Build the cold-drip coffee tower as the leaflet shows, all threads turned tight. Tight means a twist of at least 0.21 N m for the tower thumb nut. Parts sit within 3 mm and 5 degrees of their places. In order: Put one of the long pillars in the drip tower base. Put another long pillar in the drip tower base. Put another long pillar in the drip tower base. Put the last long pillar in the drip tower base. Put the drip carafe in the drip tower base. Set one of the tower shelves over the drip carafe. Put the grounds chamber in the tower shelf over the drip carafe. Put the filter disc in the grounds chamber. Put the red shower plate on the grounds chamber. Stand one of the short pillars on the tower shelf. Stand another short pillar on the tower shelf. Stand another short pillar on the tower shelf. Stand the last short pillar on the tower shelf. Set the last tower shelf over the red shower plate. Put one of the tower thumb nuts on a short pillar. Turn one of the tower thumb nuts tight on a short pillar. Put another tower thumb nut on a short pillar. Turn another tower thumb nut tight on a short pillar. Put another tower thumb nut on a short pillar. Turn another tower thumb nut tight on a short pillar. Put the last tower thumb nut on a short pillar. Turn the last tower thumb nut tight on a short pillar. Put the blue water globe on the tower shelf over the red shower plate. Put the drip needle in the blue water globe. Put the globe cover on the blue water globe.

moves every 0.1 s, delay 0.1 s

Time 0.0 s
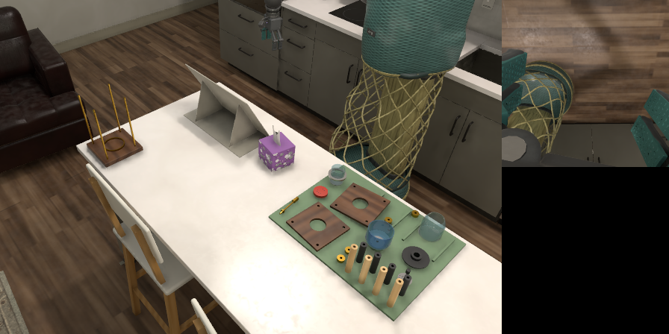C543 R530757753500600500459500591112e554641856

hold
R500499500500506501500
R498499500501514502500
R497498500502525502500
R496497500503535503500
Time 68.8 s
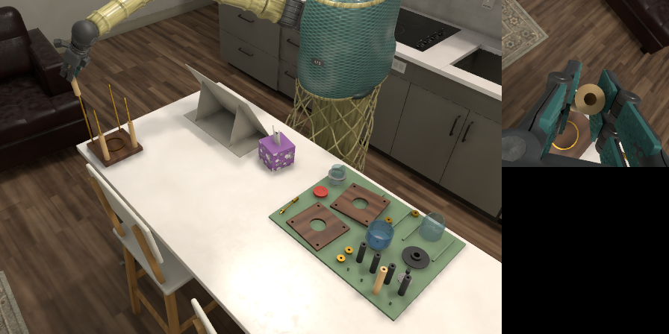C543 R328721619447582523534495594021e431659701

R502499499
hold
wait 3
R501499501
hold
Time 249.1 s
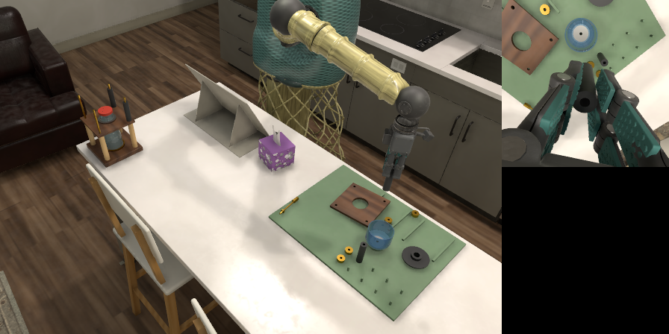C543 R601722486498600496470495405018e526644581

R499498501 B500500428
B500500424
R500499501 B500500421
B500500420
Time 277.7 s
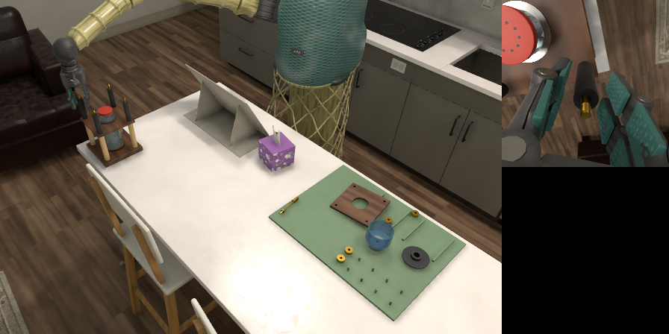C543 R330754621499600500402499482040e403669714

R523464492500493500500
R541465486500488500500
R553475481500485501500
R556487480500484501500
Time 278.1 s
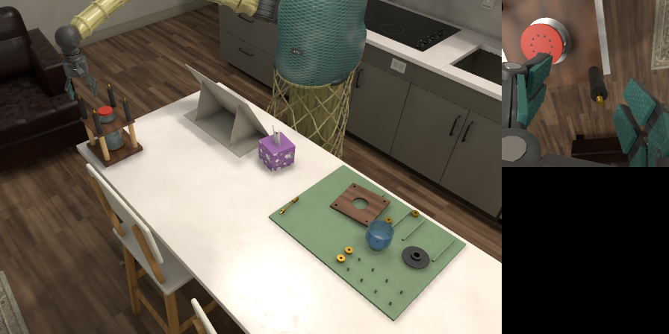C543 R339740617499600499404499472076e405660717

R553499481500485500500
R546506483500488499500
R533507487500492499500
R521505492500496499500
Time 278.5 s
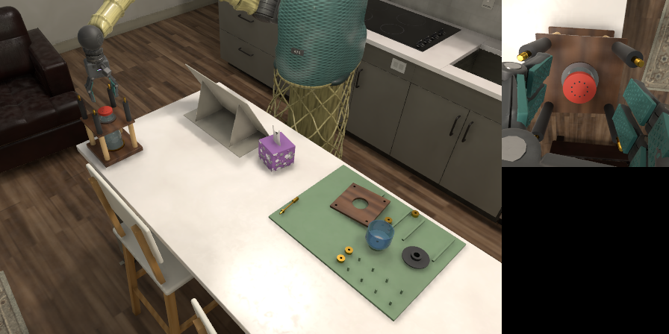C543 R362738609498600499412498452076e407653719

R511502497
hold
R500500500
hold
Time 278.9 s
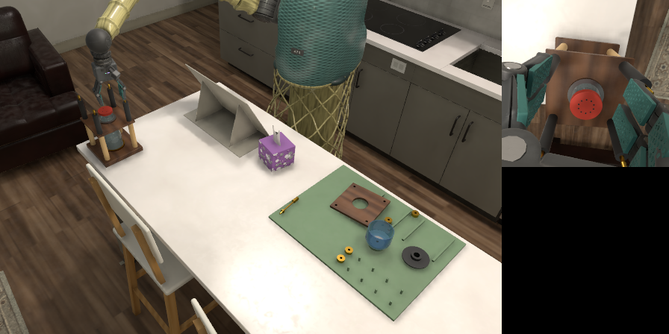C543 R368739607499600499414498449076e408653718

hold
hold
R501499499
hold
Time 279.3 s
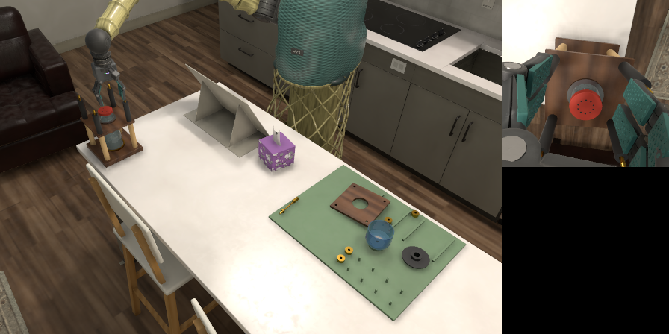C543 R367739607499600499414498449076e408653718

hold
hold
hold
B500500506
B500500519
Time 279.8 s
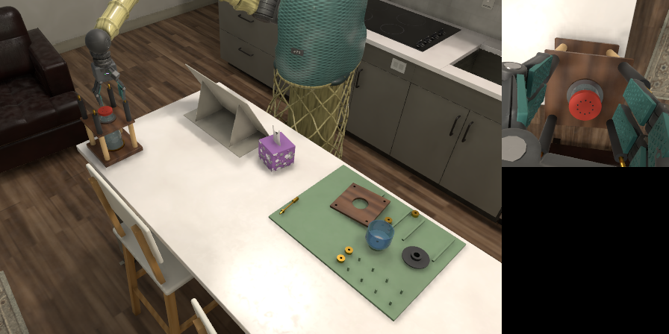C543 R367739607499600499414498449076e408653718

R502500498 B500500535
R503500496 B500500549
R504499496500499501500 B500500560
B500500566
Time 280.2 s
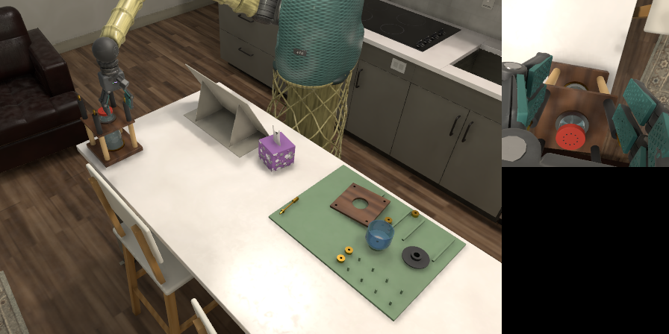C543 R381740586499600498419499441076e411653701

R503499500 B500500566
B500500562
R499500501 B500500553
B500500541
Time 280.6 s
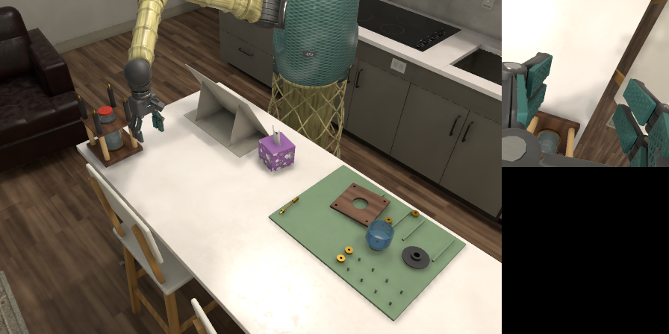C543 R417740550499600498433498425076e422653669

B500500525
R499498503
R497499504
hold
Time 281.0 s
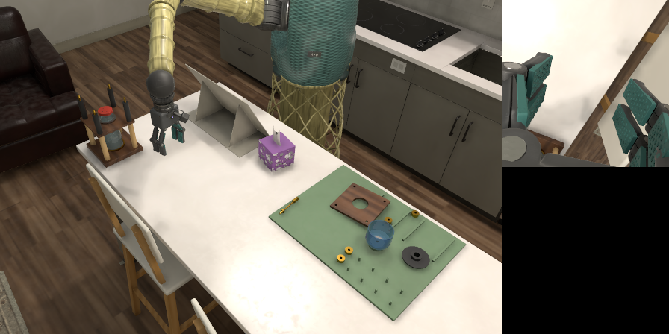C543 R433739537499600498440498420076e429653656

hold
hold
hold
hold
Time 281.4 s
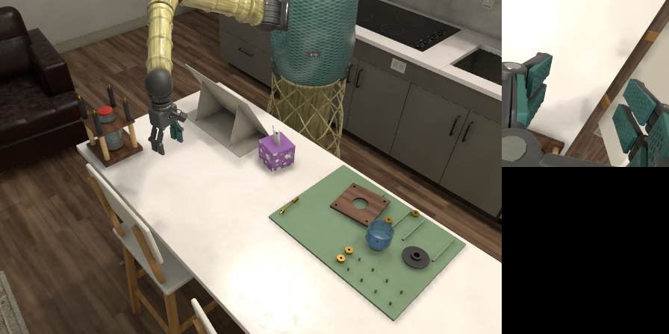C543 R432740538499600498440498420076e428653657

R500499500
hold
hold
R513502501500496500500
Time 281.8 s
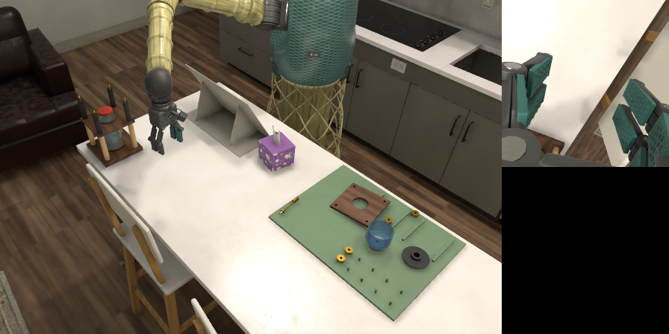C543 R431740538499600498440498420076e428653657

R527506501500492500500
R543511501500488500500
R555514502500485500500
R560515502499484500500
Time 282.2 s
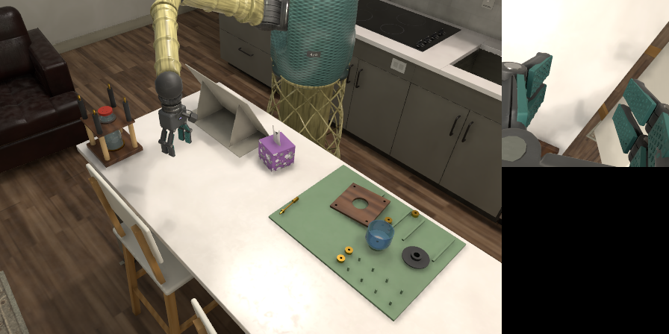C543 R442742538500600498449498414076e430652655

R560515502499483500500
R559515502500483500500
R560515502500483500500
R561516502499483500500
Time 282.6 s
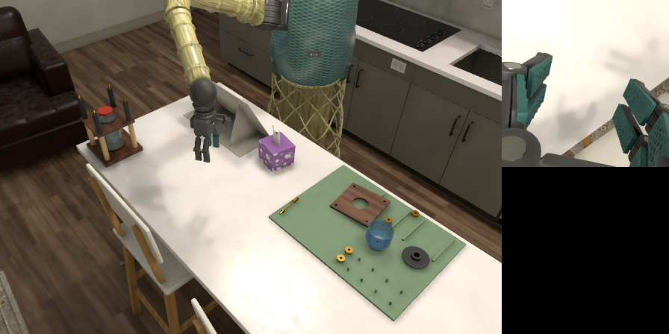C543 R468749539500600497473497404076e435651649

R560516502499483499500
R560515502500483499500
R559516502500483500500
R560516502499483500500
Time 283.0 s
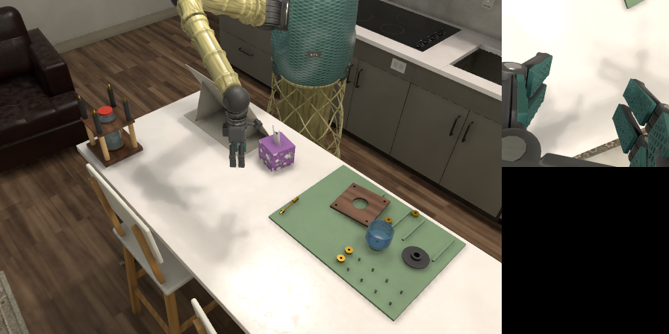C543 R495757540501600496499496400076e444651641

R560515502499483499500
R560515502500483499500
R559516502500483499500
R559516502499483499500
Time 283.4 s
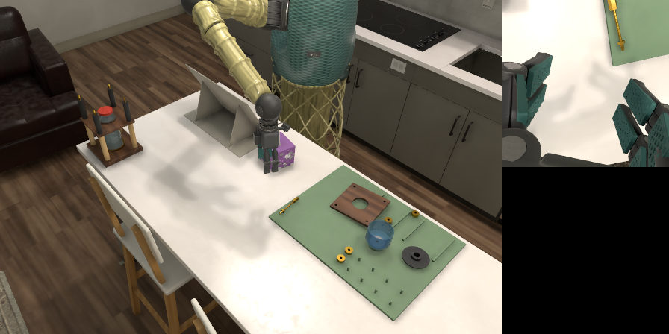C543 R521764541502600496525496403076e456653630

R559516502499483499500
R560516502499483500500
R560515501499483500500
R559516501500484499500
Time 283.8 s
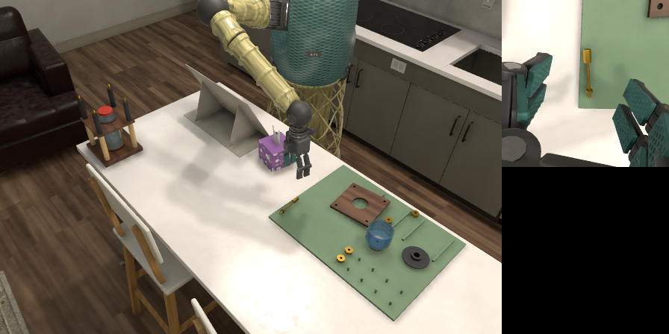C543 R548771541503600496550495413076e471658620

R559516502500485499500
R559516503499487499500
R559515502499490499500
R554514502500493500500
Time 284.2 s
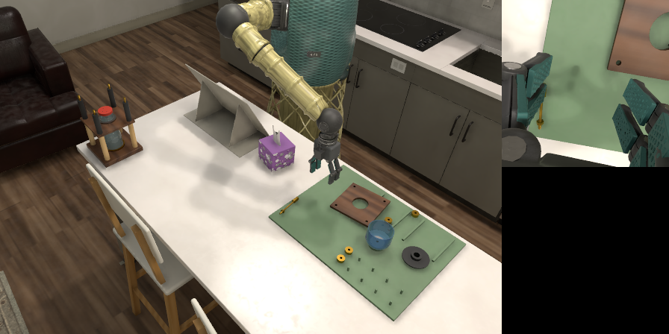C543 R574778542505600497568495427076e488664611

R546512502500495500500
R533509501499496500500
R521506501
R510502500
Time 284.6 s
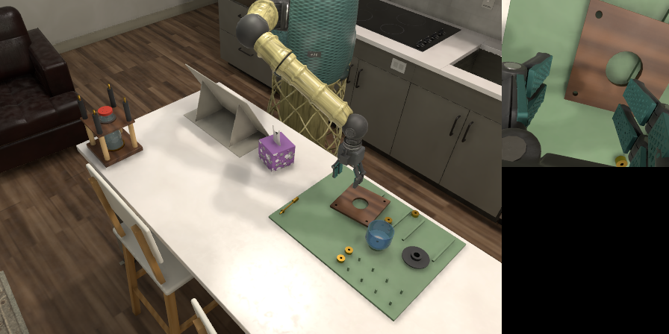C543 R595784543504600498575495434076e504670605

R503500500500500499500
hold
hold
hold
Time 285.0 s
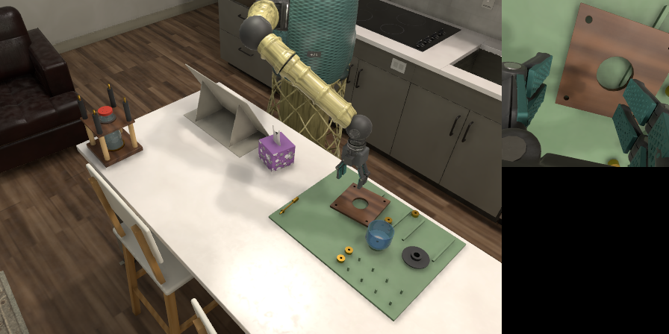C543 R597784543505600497575494434076e506671605

hold
R499500500
hold
hold
hold
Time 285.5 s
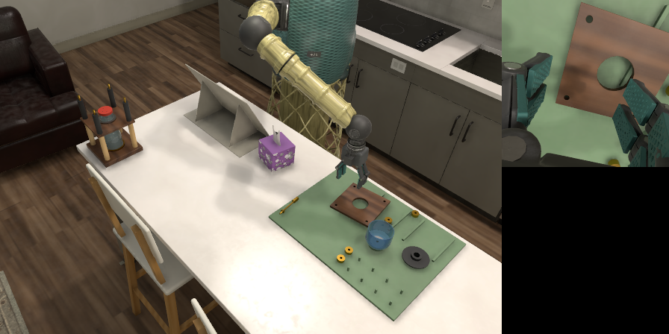C543 R597785543505600497575494434076e505671605

R500509501
R500520500
R501531500
R501536500499501500500
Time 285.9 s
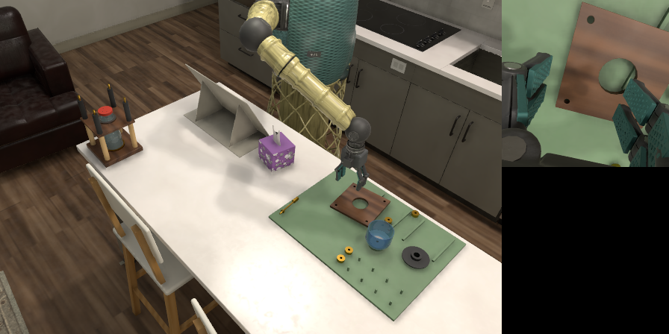C543 R597789543505600497575494434076e506674604

R501536500
R501530500
R500523501
R500515500
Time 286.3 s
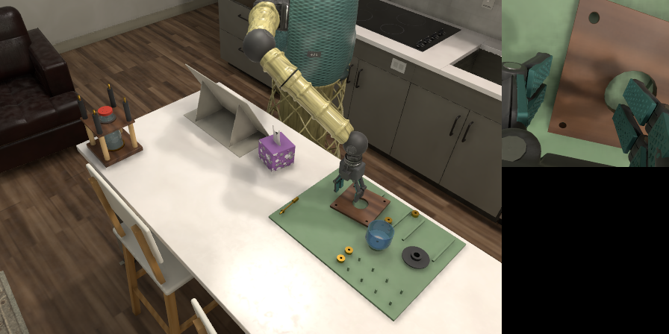C543 R597804543505600497574494433076e509683602

R500507500
hold
hold
R500500500500500500460
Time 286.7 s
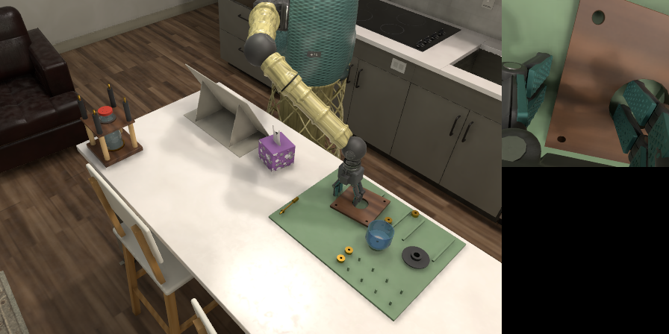C543 R597808543505600497574494433076e510685601

R500500500500500500460
R500500500500500500460
R500499500500500500460
R501501500500500500490
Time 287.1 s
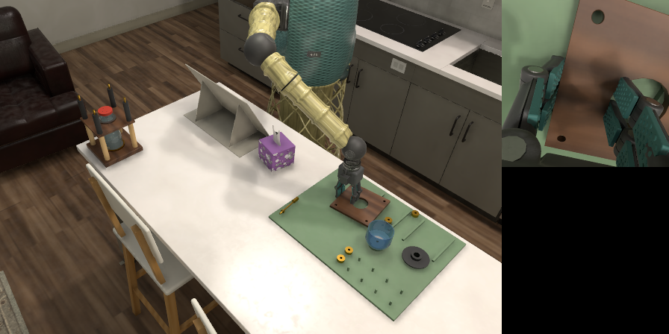C543 R597808543505600497574494433052e510685601

R501500500500500500490
R500500500500500500490
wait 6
R499487500
R495475500500502500500
R475470500500506500500
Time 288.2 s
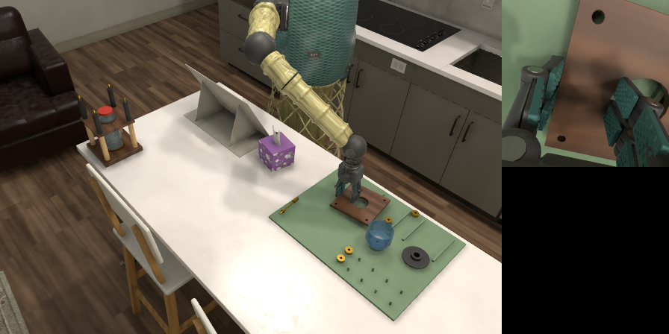C543 R597805542505600497574494433052e509684601

R454472501500510500500
R443475500501512500500
R440477500501513500500
R440478500501513500500
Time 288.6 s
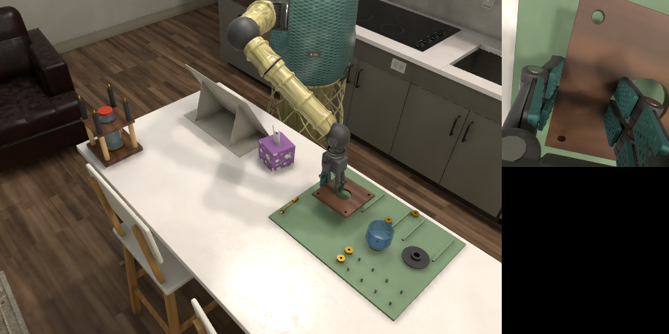C543 R577793543504600496563494422052e495673606

R441477501501513501500
R440477501501513501500
R439477500501513501500
R440478500501513500500
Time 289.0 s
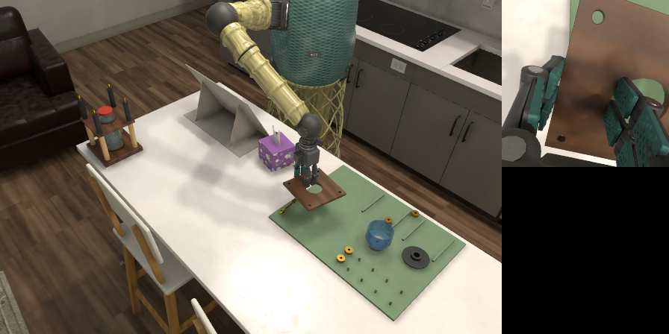C543 R551783543503600496546496412052e476664615

R440478501500513500500
R440477501500513501500
R441477500501513501500
R441478500501513501500
